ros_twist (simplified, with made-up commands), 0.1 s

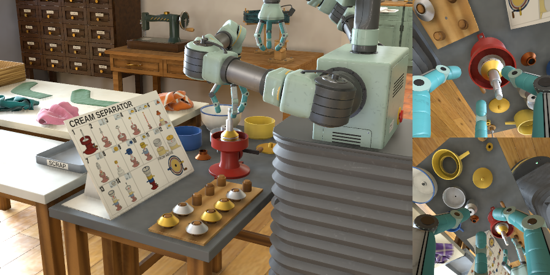R 438 -411 382, 0 0 -100, -47 88 0, 39, tips 0 -28 146, 24 14 146, -24 14 146. L 449 -119 217, 0 0 -100, 99 13 0, 67, tips 0 42 147, 36 -21 146, -36 -21 147. Base. Camera -263 1374 675, 45 -84 -32, -88 -47 0

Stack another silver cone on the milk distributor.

right_twist: {linear: {x: 0.000, y: 0.000, z: 0.000}, angular: {x: 0.00, y: 0.00, z: 0.00}}
right_gripper: {position: 0.040}
right_thumb: {thumb_x: 0.000, thumb_y: 0.000, thumb_z: 0.000}
right_index: {index_x: 0.000, index_y: 0.000, index_z: 0.000}
right_middle: {middle_x: 0.000, middle_y: 0.000, middle_z: 0.000}
left_twist: {linear: {x: -0.096, y: 0.162, z: -0.130}, angular: {x: 0.00, y: 0.00, z: 0.00}}
left_gripper: {position: 0.068}
left_thumb: {thumb_x: 0.000, thumb_y: 0.000, thumb_z: 0.000}
left_index: {index_x: 0.000, index_y: 0.000, index_z: 0.000}
left_middle: {middle_x: 0.000, middle_y: 0.000, middle_z: 0.000}
cmd_vel: {linear: {x: 0.000, y: 0.000}, angular: {z: 0.00}}
